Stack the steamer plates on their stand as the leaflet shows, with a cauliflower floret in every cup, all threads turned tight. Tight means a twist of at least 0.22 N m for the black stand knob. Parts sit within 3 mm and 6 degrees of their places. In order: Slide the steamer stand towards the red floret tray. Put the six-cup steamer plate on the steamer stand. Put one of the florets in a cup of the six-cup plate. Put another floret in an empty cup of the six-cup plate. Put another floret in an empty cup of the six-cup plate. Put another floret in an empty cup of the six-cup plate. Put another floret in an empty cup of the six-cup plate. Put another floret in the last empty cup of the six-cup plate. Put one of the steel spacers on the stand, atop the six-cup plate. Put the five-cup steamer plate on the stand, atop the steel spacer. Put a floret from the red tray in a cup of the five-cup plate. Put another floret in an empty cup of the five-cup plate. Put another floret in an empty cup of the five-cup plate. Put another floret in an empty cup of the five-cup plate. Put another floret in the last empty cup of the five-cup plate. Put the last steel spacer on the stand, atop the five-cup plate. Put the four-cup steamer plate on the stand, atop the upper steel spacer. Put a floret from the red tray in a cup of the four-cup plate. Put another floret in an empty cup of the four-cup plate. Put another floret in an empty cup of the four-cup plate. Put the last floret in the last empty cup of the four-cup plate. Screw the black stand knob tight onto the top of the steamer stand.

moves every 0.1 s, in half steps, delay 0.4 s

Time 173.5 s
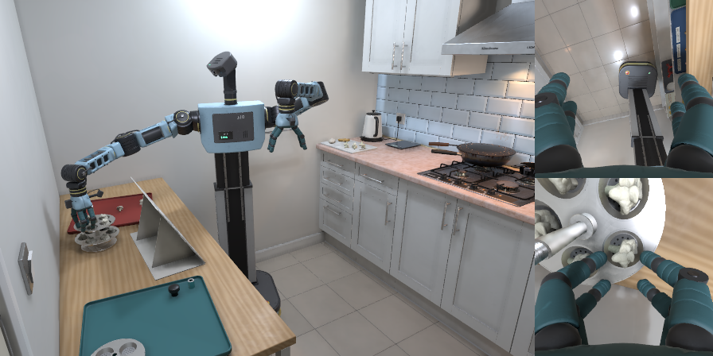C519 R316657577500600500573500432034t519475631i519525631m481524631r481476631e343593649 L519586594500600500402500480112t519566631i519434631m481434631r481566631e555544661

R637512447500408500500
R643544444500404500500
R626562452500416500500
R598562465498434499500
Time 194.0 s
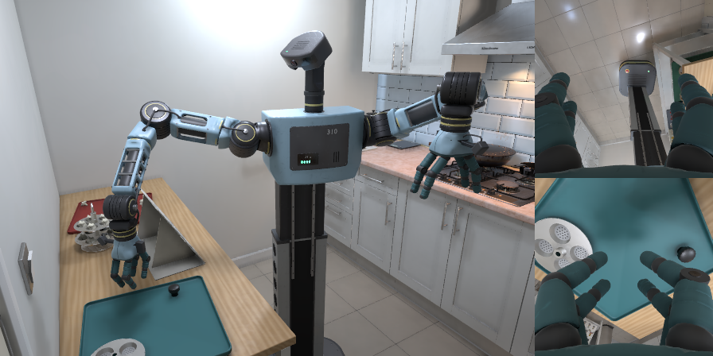C519 R402648470500600500527500596033t518475631i519525631m481524631r481476631e415546531 L601574443500600500402500480112t519566631i519434631m481434631r481566631e637531510

hold
hold
hold
R501506488
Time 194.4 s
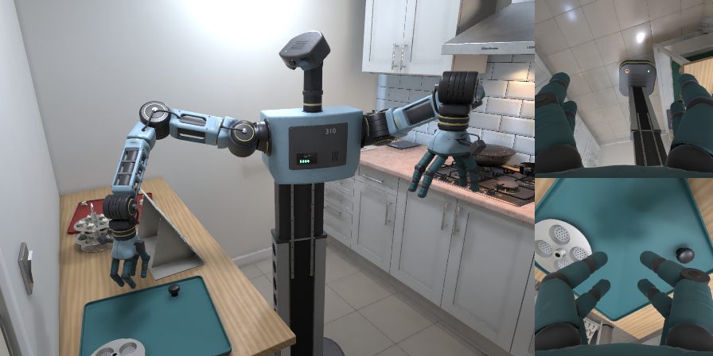C519 R401648471500600500527500596033t518475631i519525631m481524631r481476631e414546531 L600574443500600500402500481112t519566631i519434631m481434631r481566631e637532510

R503516466
R504534433500498500500
R504548404
R505560381
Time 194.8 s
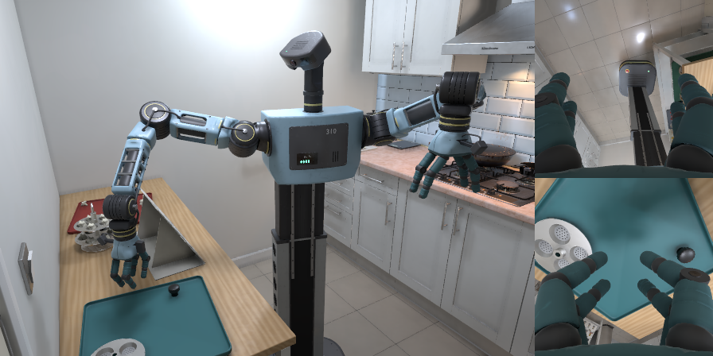C519 R401648471500600500527500596033t518475631i519525631m481524631r481476631e414546531 L600574443500600500402500480112t519566631i519434631m481434631r481566631e637532510

R506568369499498502500
R506568369
R506564376499498502500
R507552399
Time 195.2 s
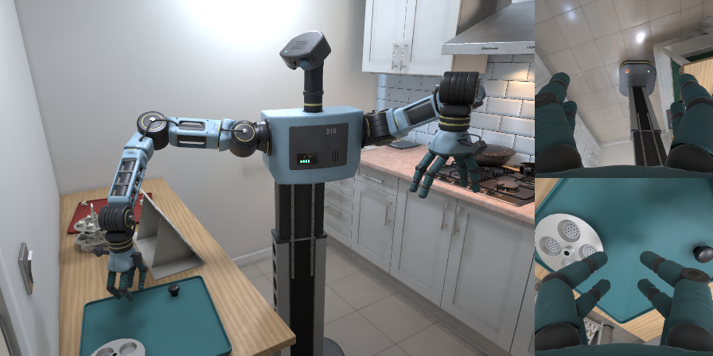C519 R402653460500600500526499596033t518475631i519525631m481524631r481476631e414553524 L600574443500600500402500480112t519566631i519434631m481434631r481566631e637532509

R507538425
R506522456498498503500
hold
hold
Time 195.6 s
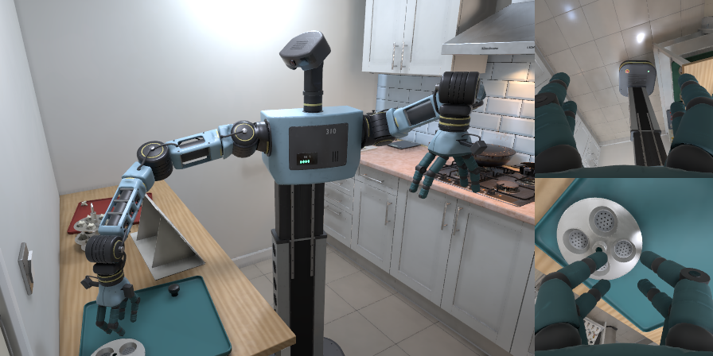C519 R402664440501600501525499597034t518475631i519525631m481524631r481476631e417572509 L600574443500600500402500480112t519566631i519434631m481434631r481566631e637532510

hold
hold
hold
R504522501
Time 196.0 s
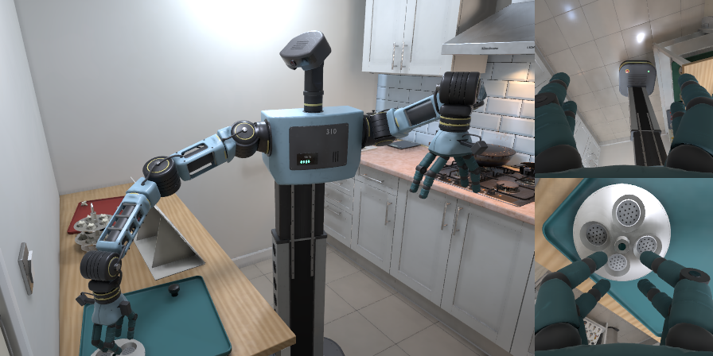C519 R402668432500600501525499597034t518475631i519525631m481524631r481476631e424581499 L600574443500600500402500480112t519566631i519434631m481434631r481566631e637532510

R504544501
R504562501
R504564501t500505500i500495500m500494500r500506500
R503548502t500512500i500489500m500489500r500511500
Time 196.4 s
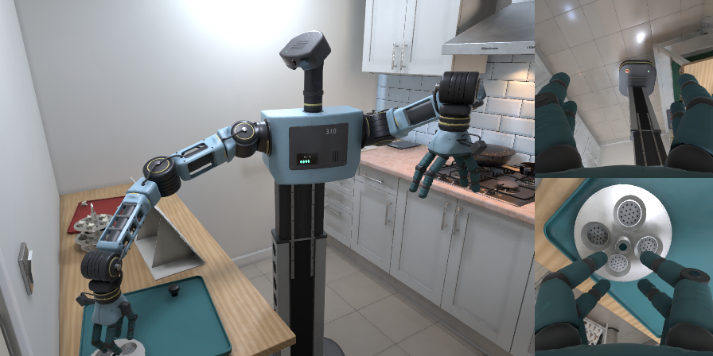C519 R402668432500600500525500597034t518475631i519525631m481524631r481476631e424581499 L600574443500600500402500480112t519566631i519434631m481434631r481566631e637532510

Ri500489500
Rt500503499i500495499m500495499r500505499
Rt500505498i500490497m500491497r500509497
Rt500509496i500485494m500486494r500514494
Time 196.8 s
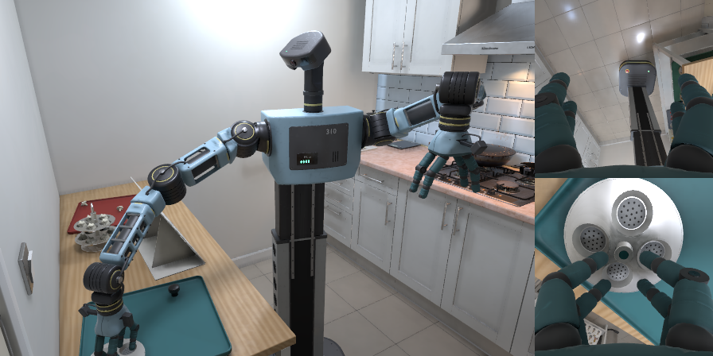C519 R403677432500600500525500597029t518478631i519523631m481522631r481478631e428586496 L600574443500600500402500480112t519566631i519434631m481434631r481566631e637532510

R502494504t500510496i500485494
R502474501t500511496i500485494m500490496r500510496
R502446501498502499500
R504402498498506499500
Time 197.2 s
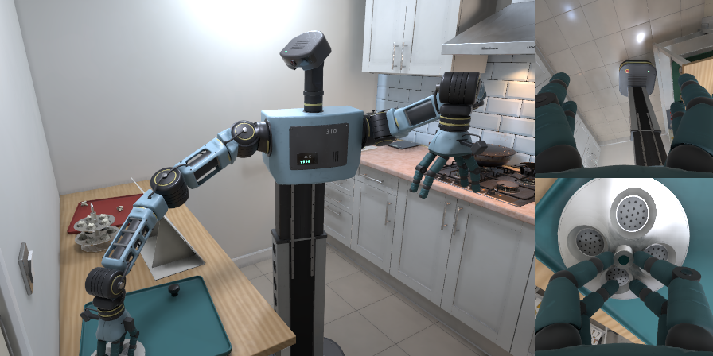C519 R403679432500600500524500597016t518484631i519516631m481512630r481488629e429588495 L600574443500600500402500480112t519566631i519434631m481434631r481566631e637532510

R511362495498510499500i500484494r500506497
R517334485500520500500
R523320480500528500500
R529314471501536498500
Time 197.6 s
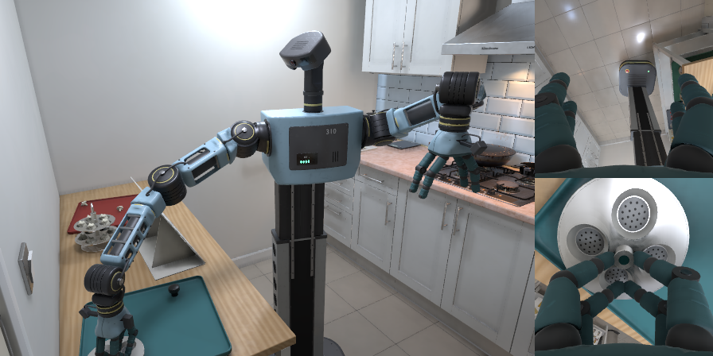C519 R403675432500600500525500597015t518485630i519516631m481506628r481494628e428587496 L600574443500600500402500480112t519566631i519434631m481434631r481566631e637532510

R531314468501540498500
R529318467501540498500
R527328470501538498500
R526356476501532498500
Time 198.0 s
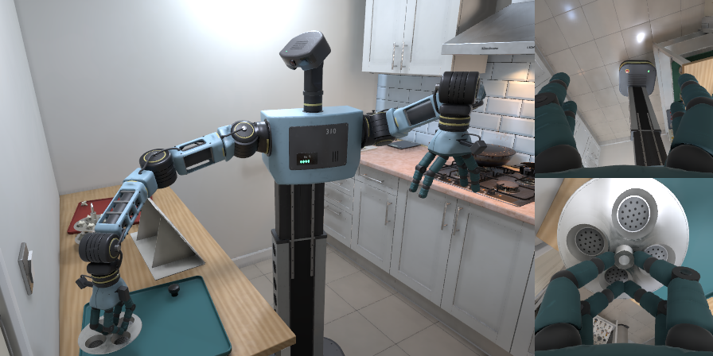C519 R404655429500600499533501595015t518485630i519516631m481506628r481494628e421576501 L600573443500600500402500480112t519566631i519434631m481434631r481566631e637532510

R520388485501526498500
R514430490
hold
hold
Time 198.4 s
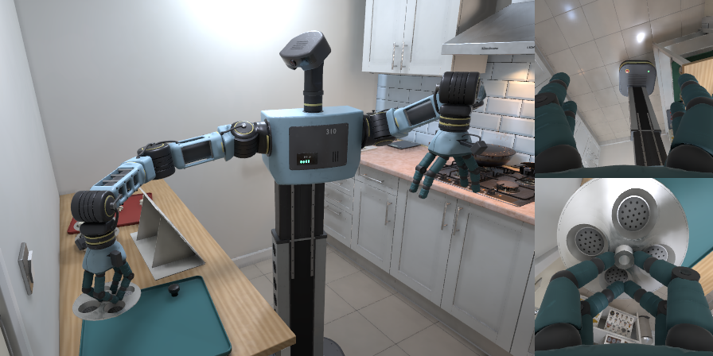C519 R409624423500600499553501585015t518485630i519516631m481506628r481494628e420570501 L600574443500600500402500480112t519566631i519434631m481434631r481566631e637532510

hold
hold
hold
hold
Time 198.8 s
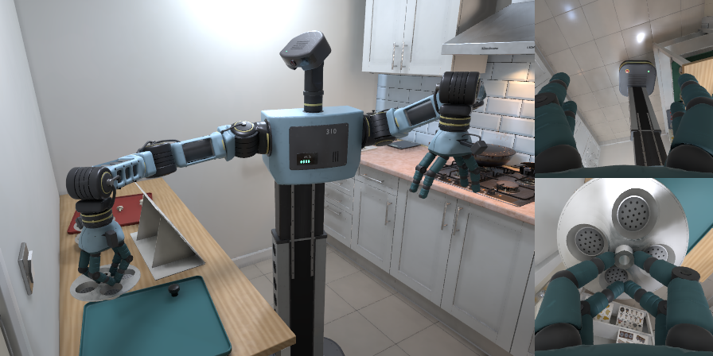C519 R411613421501600499561500579015t518485630i519516631m481506628r481494628e422568497 L600574443500600500402500480112t519566631i519434631m481434631r481566631e637532510

hold
R504496505
hold
hold
L502500504
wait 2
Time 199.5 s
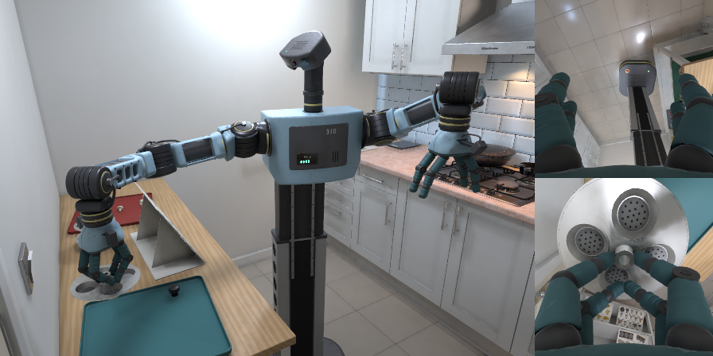C519 R411613421501600500561500579015t518485630i519516631m481506628r481494628e422568497 L600574443500600500402500480112t519566631i519434631m481434631r481566631e637532510

B499500500
B495498500
B489496500
B482495500
B476493500
B471491500
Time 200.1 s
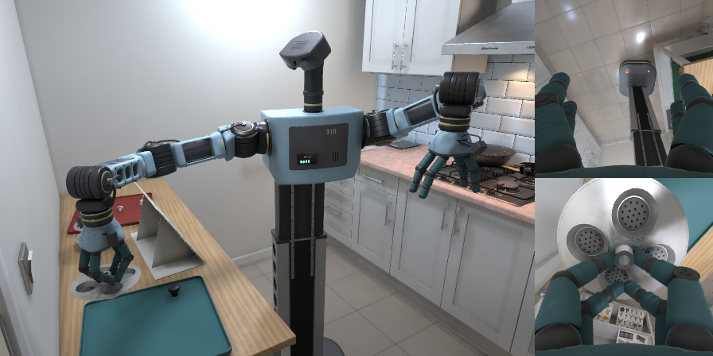C519 R411613421501600500561500579015t518485630i519516631m481506628r481494628e422568497 L600574443500600500402500480112t519566631i519434631m481434631r481566631e637532510

B465489500
B460488500
B455486501
B450484501
